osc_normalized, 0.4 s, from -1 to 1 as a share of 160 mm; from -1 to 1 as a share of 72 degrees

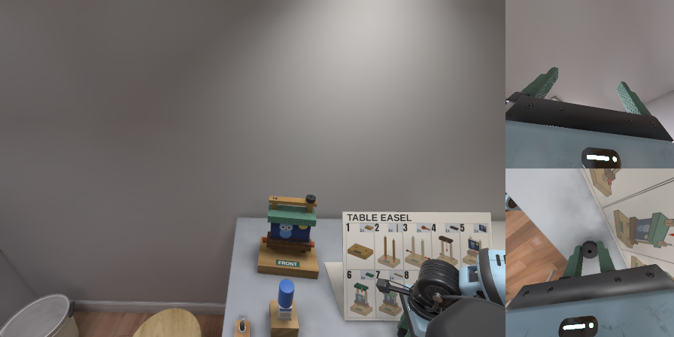R 219 -509 29, 0 1 -100, 74 -68 0, 27. L 579 284 776, 93 -37 -4, 26 70 -66, 110. Base. Camera 119 -38 655, 81 -36 -46, -41 -91 0

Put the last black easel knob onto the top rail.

[0.288, 0.186, 0.447, 0.061, 0.010, 0.226, 1.00, 0.000, 0.000, 0.000, 0.000, 0.000, 0.000, -1.00, 0.000, 0.000, 0.000]
